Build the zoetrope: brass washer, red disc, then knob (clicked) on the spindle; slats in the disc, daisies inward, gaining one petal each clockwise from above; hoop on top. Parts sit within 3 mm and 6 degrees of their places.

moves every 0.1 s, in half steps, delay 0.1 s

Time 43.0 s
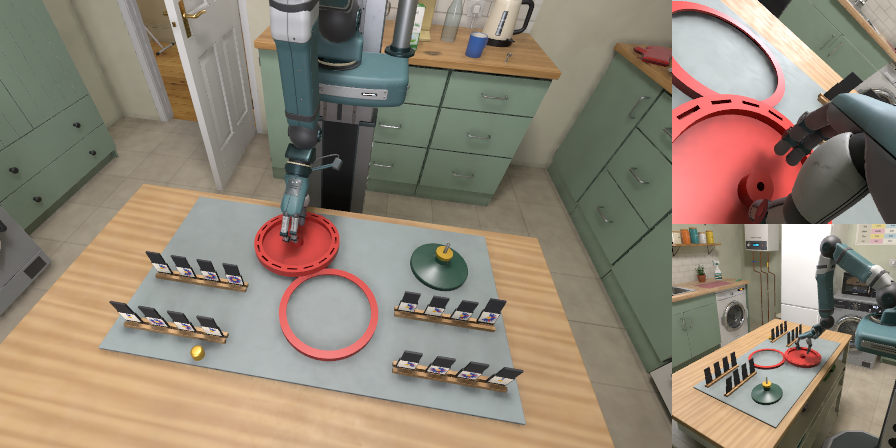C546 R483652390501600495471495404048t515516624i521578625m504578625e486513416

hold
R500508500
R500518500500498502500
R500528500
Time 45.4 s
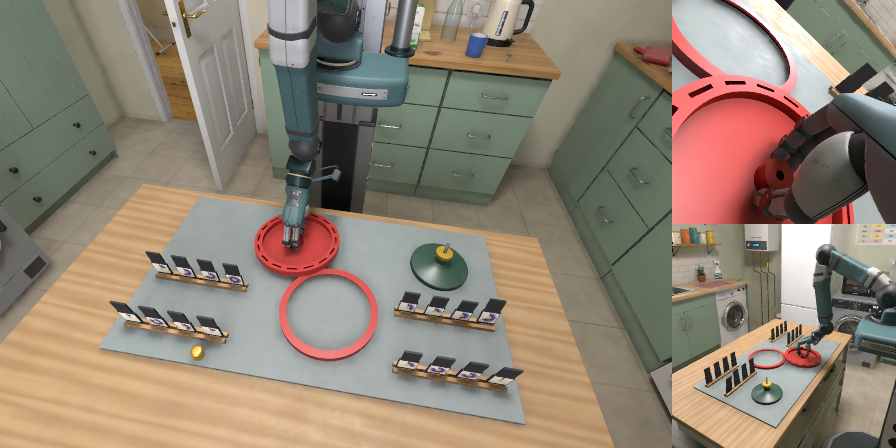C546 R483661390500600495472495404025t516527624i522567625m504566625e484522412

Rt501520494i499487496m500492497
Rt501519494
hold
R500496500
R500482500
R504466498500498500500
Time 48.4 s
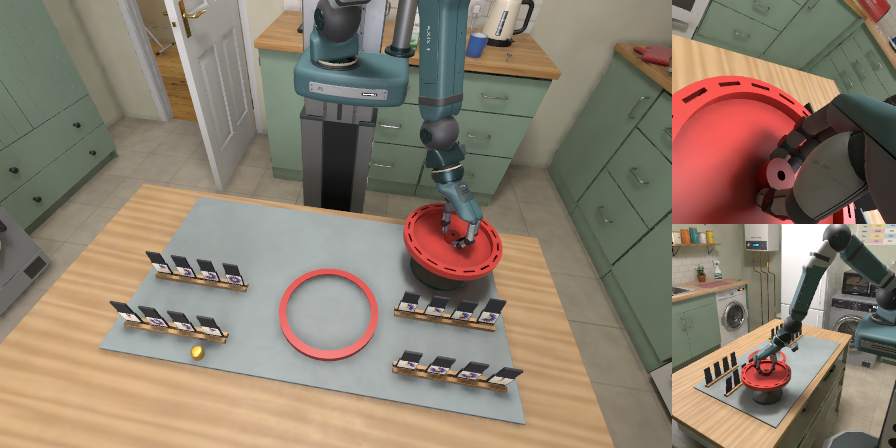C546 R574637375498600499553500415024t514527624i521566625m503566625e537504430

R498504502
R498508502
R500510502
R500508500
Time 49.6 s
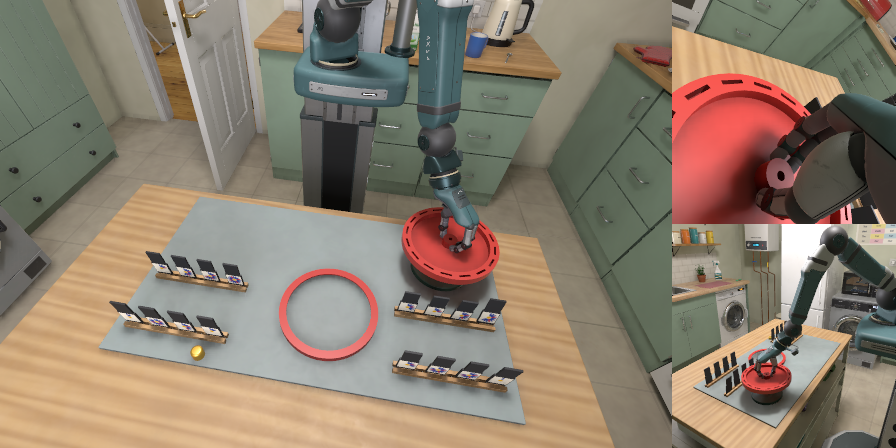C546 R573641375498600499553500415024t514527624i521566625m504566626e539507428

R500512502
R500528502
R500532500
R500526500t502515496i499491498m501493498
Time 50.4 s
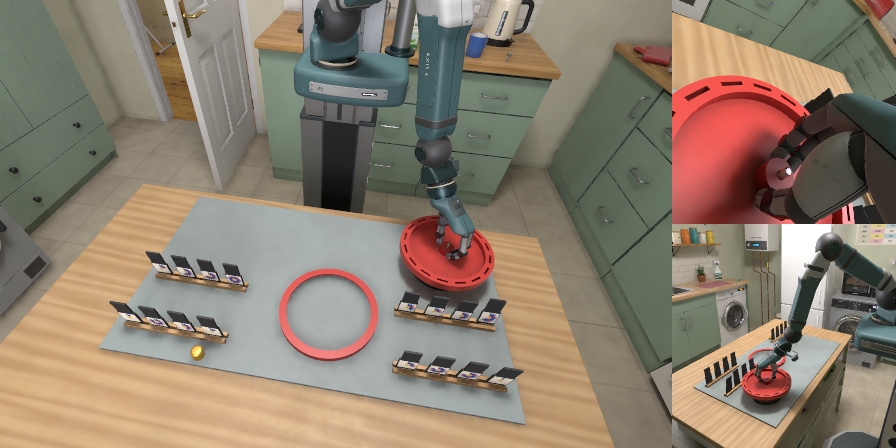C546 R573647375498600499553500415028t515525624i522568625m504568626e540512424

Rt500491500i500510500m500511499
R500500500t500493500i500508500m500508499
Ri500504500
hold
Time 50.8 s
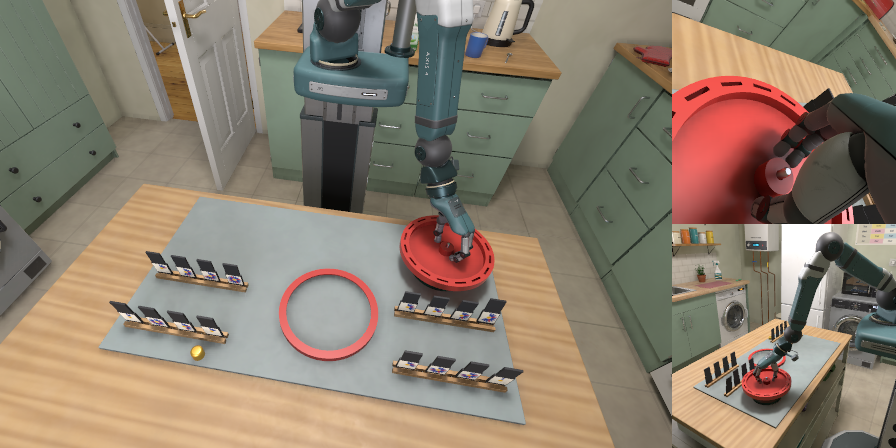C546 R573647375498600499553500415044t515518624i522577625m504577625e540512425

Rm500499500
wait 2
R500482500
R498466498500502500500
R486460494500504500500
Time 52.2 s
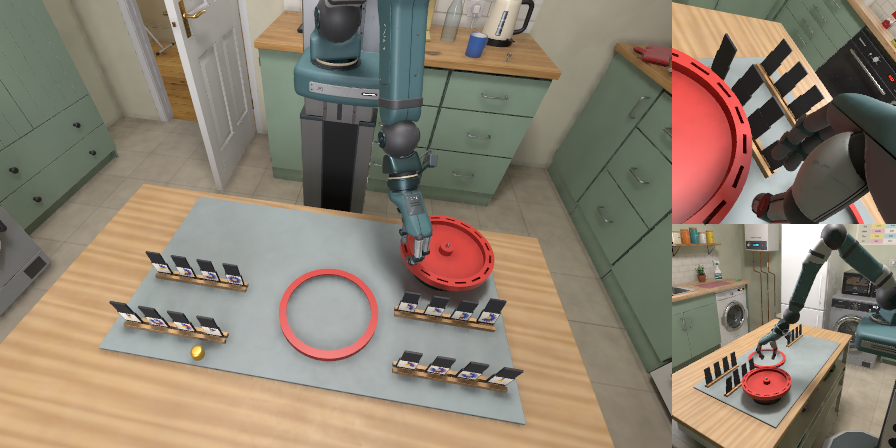C546 R544635362502600502524502403036t515521624i521572625m504572625e523503424

R390494453502530498500t500506499i499496500
R390494453502530498500t499500500i499500500m500501500
R390494453502528498500m500500501
R390492453502528498500t500498500i500501500
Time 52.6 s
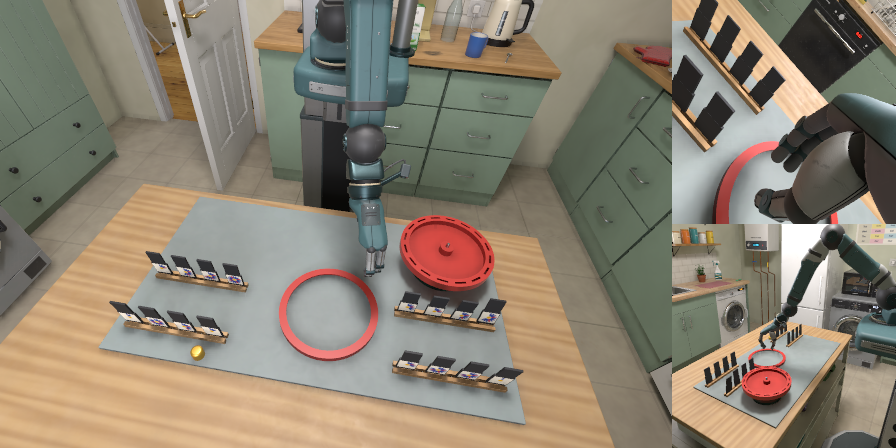C546 R522634352505600504503503400030t515525624i521569625m504571625e512503422

R390492453502528496500t500499500m500499500
R390494453502526496500
R391494455502526498500
R391492455502524498500
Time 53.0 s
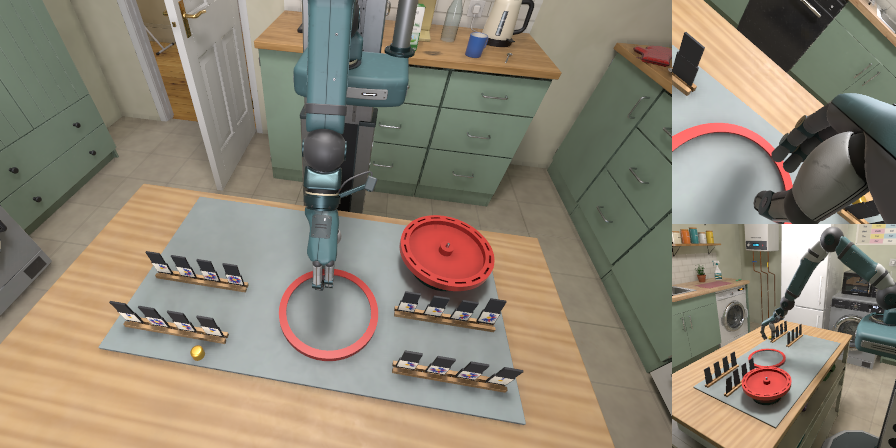C546 R500632342508600504483506402031t515524624i521570625m504570625e501506419

R391492455500524496500
R391492455500524496500
R391494455500522496500
R391496455500522498500
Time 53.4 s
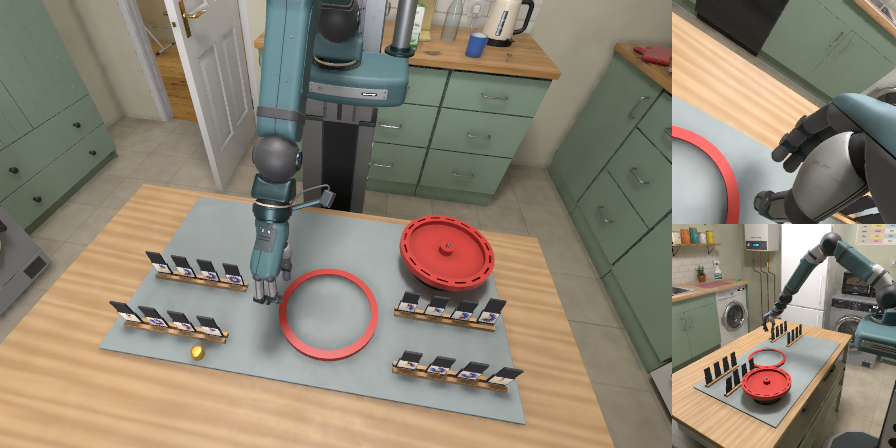C546 R478631333512599504465508406031t515524624i521570625m504570625e491510417

R393498455500522496500
R395506457500520496500
R397516457500520498500
R403532461500518498500
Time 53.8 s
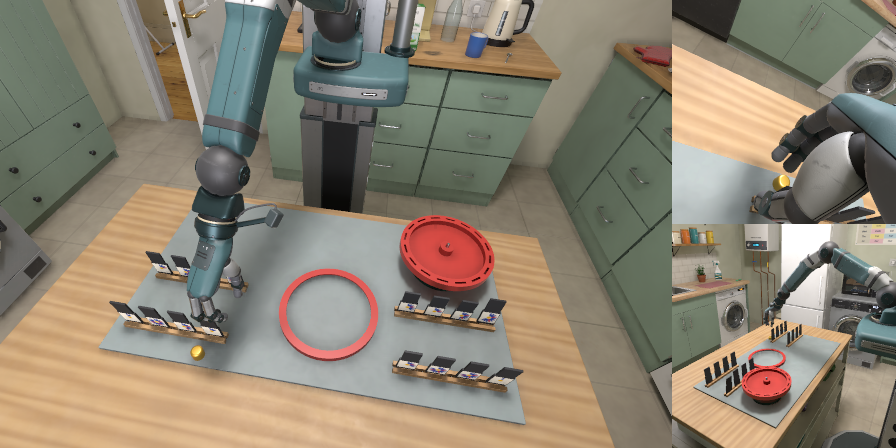C546 R453632322516599502450510414031t515524624i521570625m504570625e479523413

R415548467500514498500
R437564476498510498500
R459570483498508500500
R480562493
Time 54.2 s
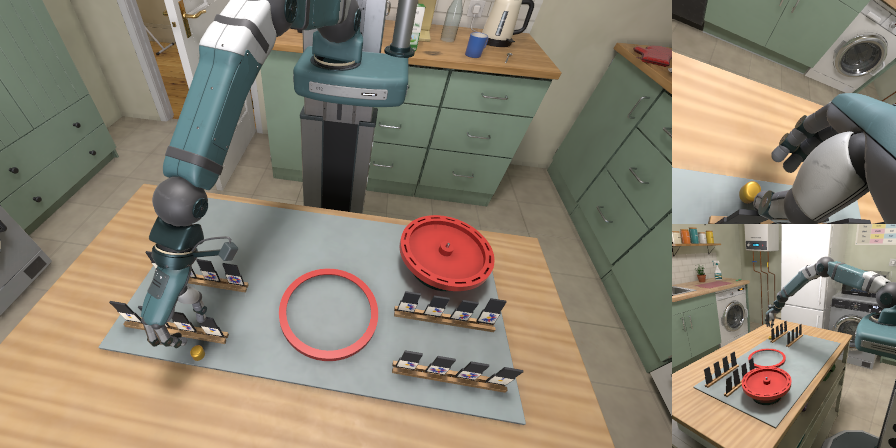C546 R439644316518598501443511419031t515524624i521570625m504570625e472541409

R492546498
R498524500
hold
R500500500
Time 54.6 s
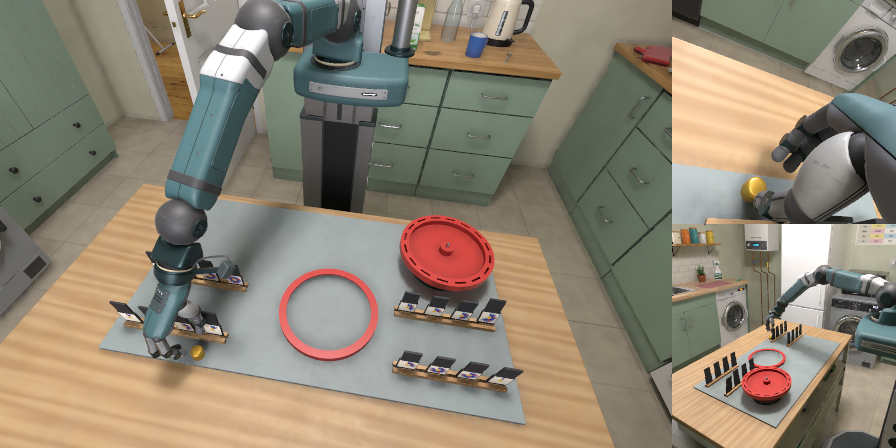C546 R438650316517598501443511419031t515524624i521570625m504570625e471546409

hold
R500502500
R500512500
R502526500
R502542498
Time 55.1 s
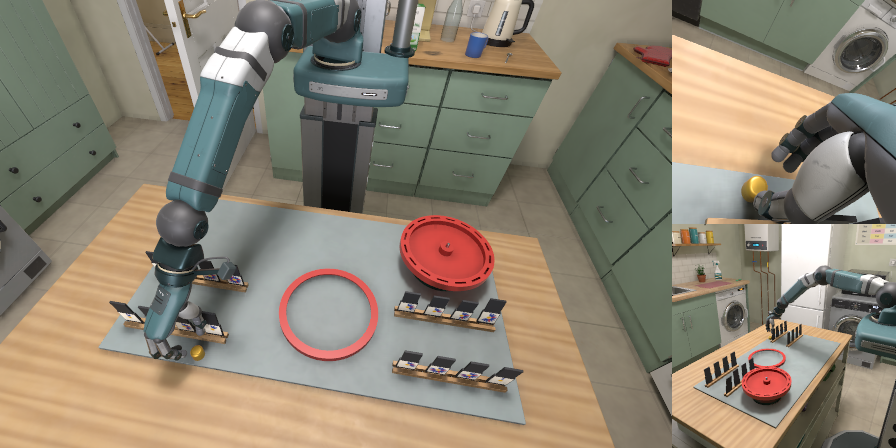C546 R438653316517598500443510419031t515524624i521570625m504570625e471548408

R500552500
R500546500
R500532500
R500516500
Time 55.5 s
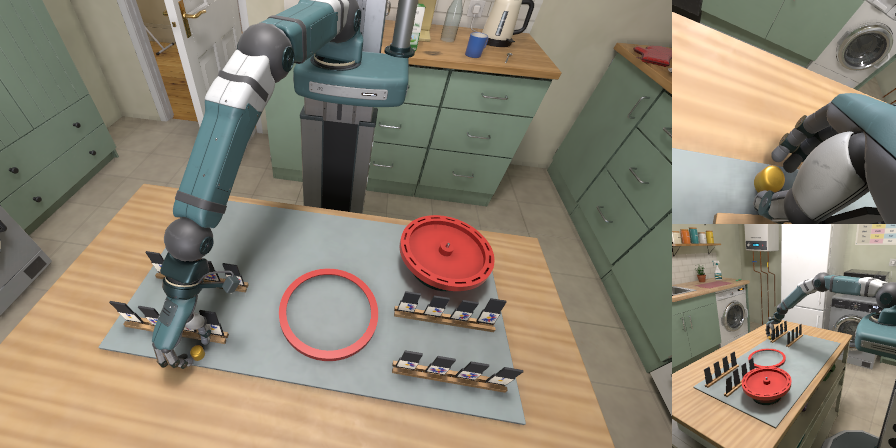C546 R438662316517598501443511419031t515524624i521570625m504570625e471557408

hold
hold
Rt500504500i500496500m500495500
hold
Rt500504500i500496500m500495500
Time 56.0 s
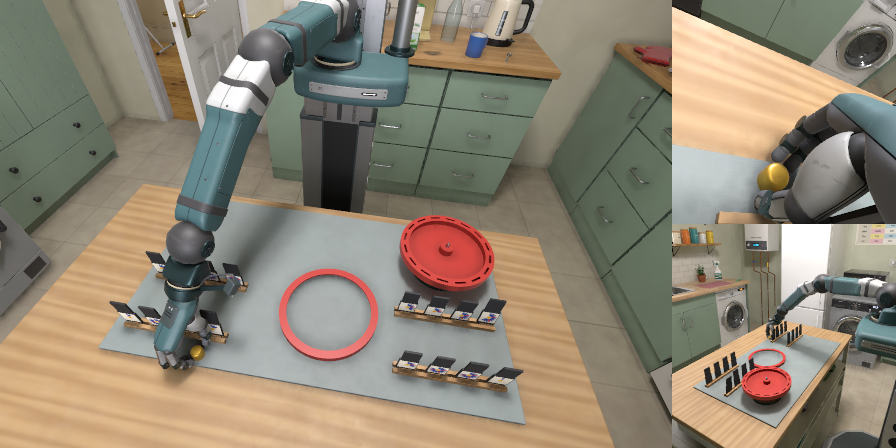C546 R438663316517598500443510419028t515525624i521568625m504568625e471557408

Rt500504500i500496500m500495500
Ri500496500m500495500
Rt500504500i500496500m500495500
Rt501500500i500499500m500499500
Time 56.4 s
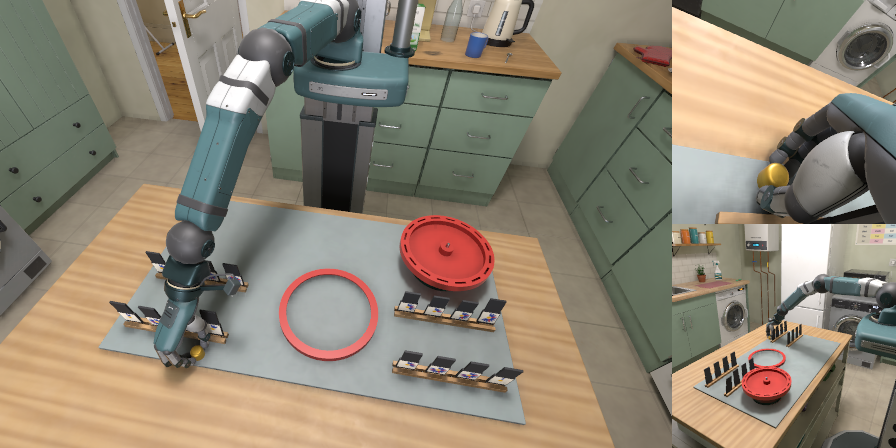C546 R438663316517599500443510419019t515528624i521564626m504562626e471557408

Rt501506499i500497499m500498499
Rt501512497i500493498m500497498
Rt501516495i500490497m500495498
hold
Rt501513496
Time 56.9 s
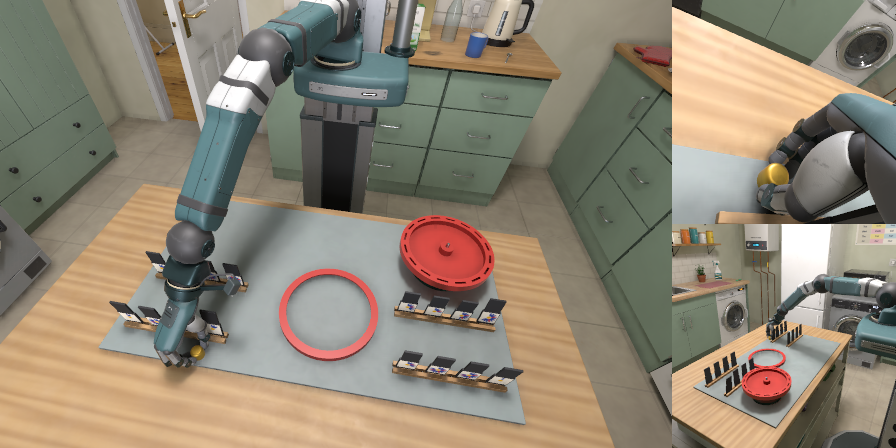C546 R438663316517599500443510419017t516530624i521563625m504561625e471557408

Rt500510497i499493498
hold
hold
R500484500
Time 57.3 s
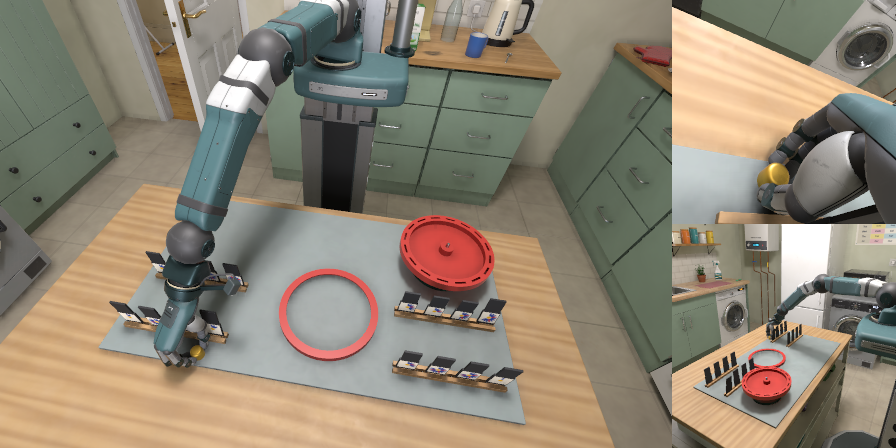C546 R438663316517599500443510419017t515530624i521563625m504561625e471557408

R502466500500500500500
R510456496500498500500t500511497i500492498
R524460491500496500500i500493498
R549464478500492500500t501512497i500492498m501495498
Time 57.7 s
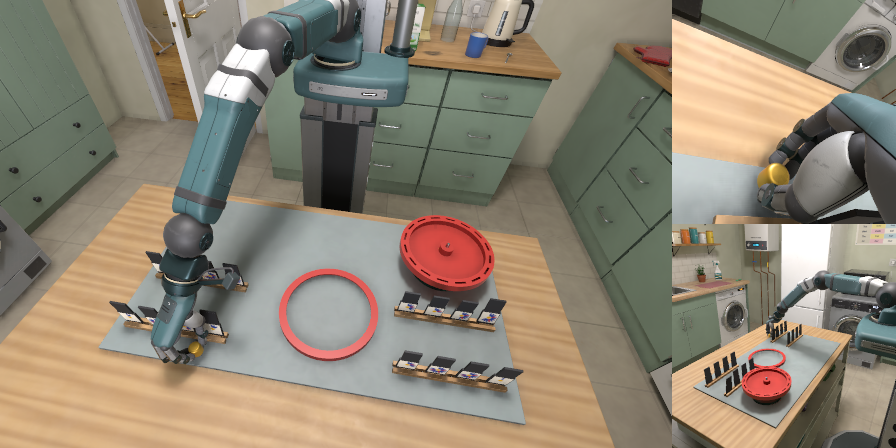C546 R439657316517599500443510418017t515530624i521563625m504561625e471552408

R575468470500488500500t501514496i499491497
R587474465502486500500t501515496i499490497m501494498
R585482467502486500500
R565488474500488500500
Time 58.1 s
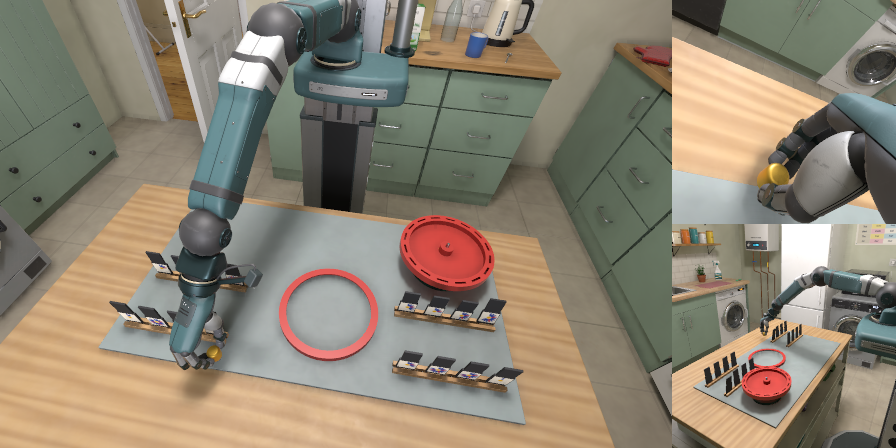C546 R453651310517598502450510414017t515530624i521563625m504561625e478548406

R547492480500492500500
R544494485500494500500
R548492488500494500500
R570488492500490500500
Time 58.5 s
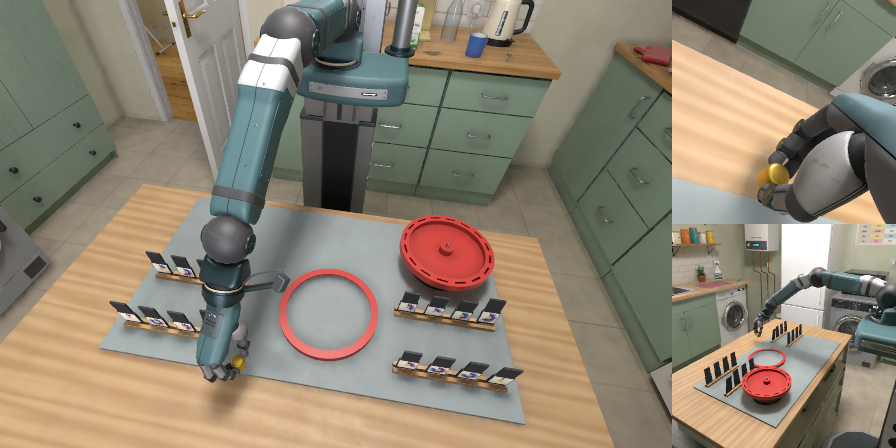C546 R465649305517598504456511411017t515530624i521563625m504561626e485548404

R590484497500486500500
R602480511500484500500
R605478523500484500500
R603478535500484500500
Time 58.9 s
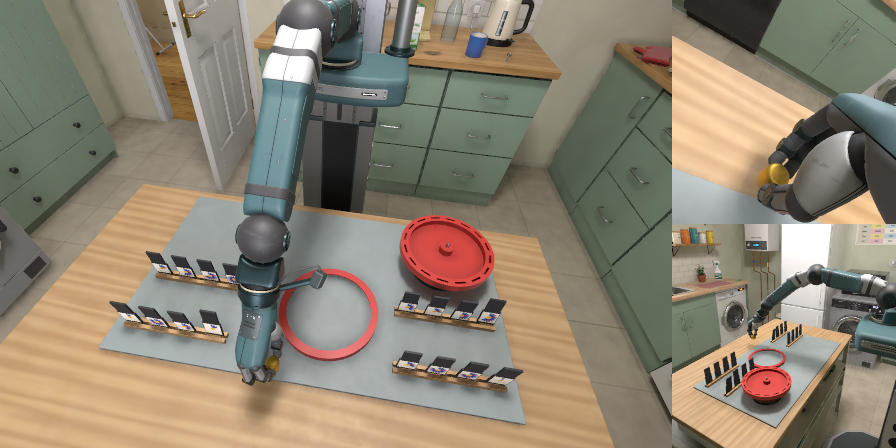C546 R481646305516599505464511407017t515530624i521563625m504561626e491542404

R599480545500486500500
R598478553500486498500
R596478557500486500500
R594478561502484500500
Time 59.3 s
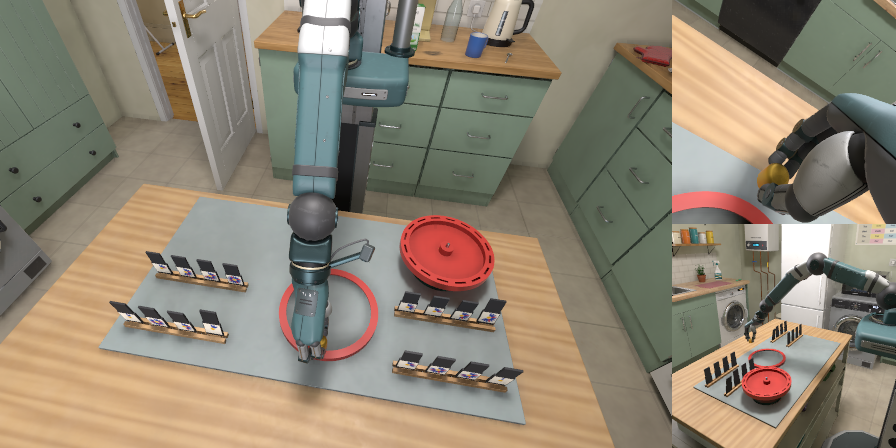C546 R505641316516599506476510403017t515530624i521563625m504561626e503526407

R590480563502484500500
R588480567502484500500
R588480569502484500500
R586480571502484500500
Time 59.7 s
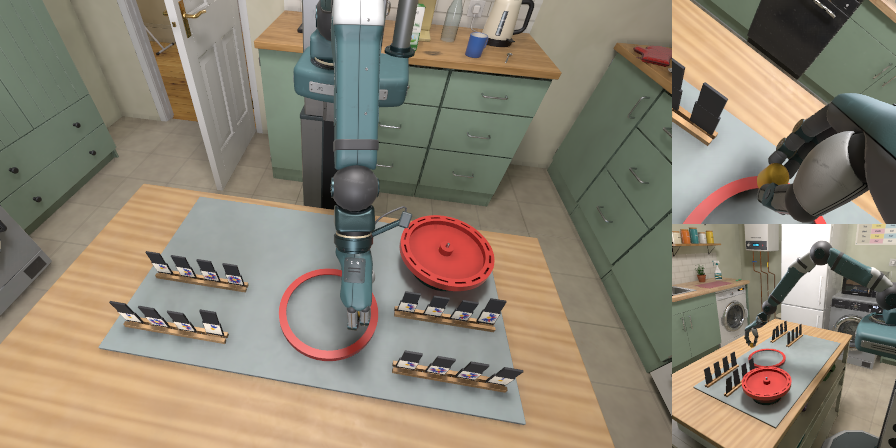C546 R523636330515599508488510401017t515530624i521563625m504561626e511515413

R584480571500484500500
R584480573500482500500
R584480573502482500500
R584480573502482500500
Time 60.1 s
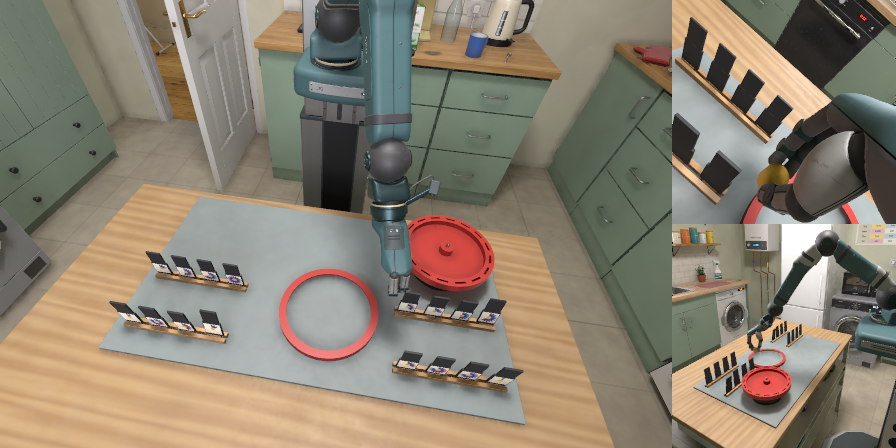C546 R538633343514599509499509400017t515530624i521563625m504561626e517508419

R586482573502480500500
R586484573502480500500
R586488575502478500500
R584498573500478500500
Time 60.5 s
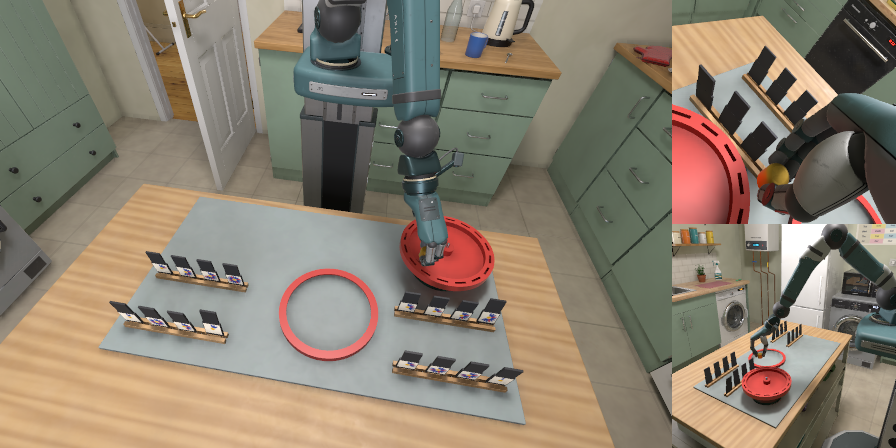C546 R557629360512599512515510402017t515530624i521563625m504561626e527500428

R578506570500480498500
R562522556502484498500
R543532537502490500500
R525538519502494500500
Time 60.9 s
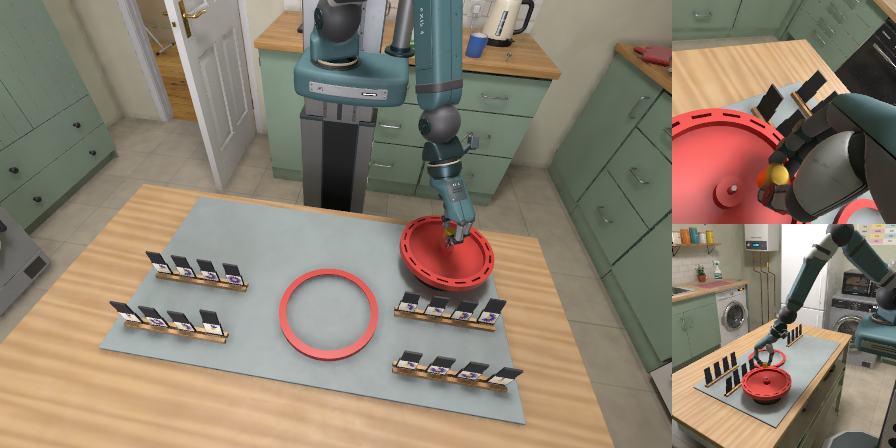C546 R570630372510599513527510404017t515530624i521563625m504561626e533500431

R512534508t502515496m500493497
R504522504
hold
hold
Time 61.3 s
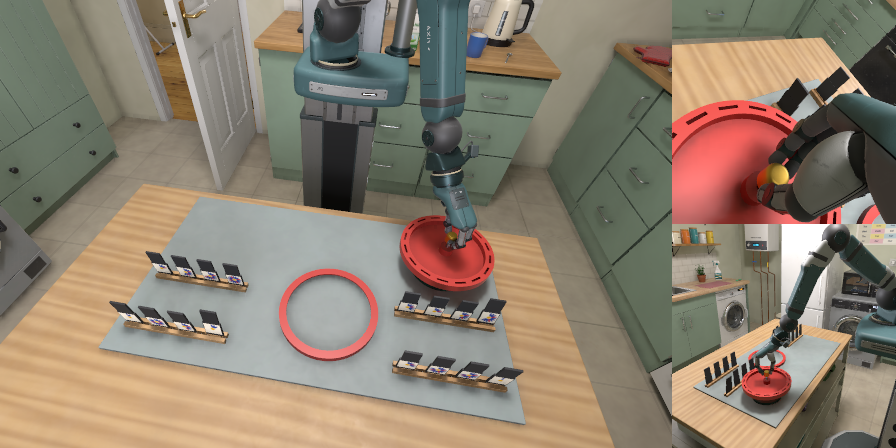C546 R573637374510598514529511405016t515530624i521563625m504561625e536505429

hold
R498504500496498498500
R498508500494496498500
R498510500
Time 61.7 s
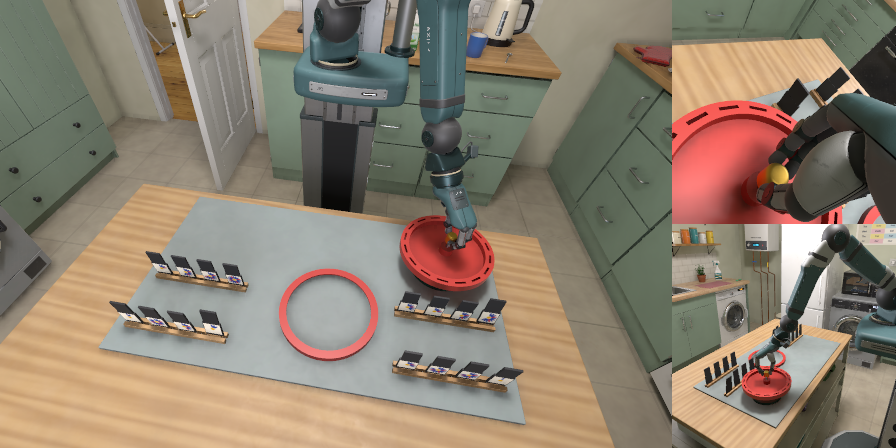C546 R573638374510599513530510405016t516530624i521563625m504561625e537505428

R500508500498500500500
R500508498
R500506500
R498506500500500500500
